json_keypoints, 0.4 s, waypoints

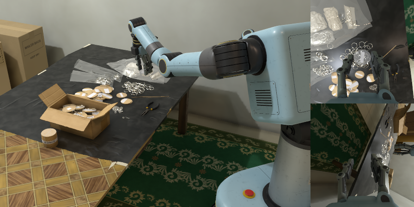R 698 -61 483, -6 78 -62, 4 63 78, 49. L 761 308 513, 3 -14 -99, -93 -36 2, 48. Camera -774 849 1269, 81 -32 -50, -36 -93 1
{"right": {"points": [706.2, -154.2, 558.3, 697.1, -82.3, 456.6, 699.8, -39.1, 510.4]}, "left": {"points": [757.4, 324.5, 632.2, 729.4, 295.4, 514.1, 792.9, 320.1, 512.7]}}

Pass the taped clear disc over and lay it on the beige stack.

{"right": {"points": [731.5, -116.3, 555.4, 738.4, -12.1, 490.9, 741.0, 5.1, 539.9]}, "left": {"points": [771.7, 219.9, 652.8, 737.6, 205.9, 534.2, 801.1, 205.4, 533.1]}}
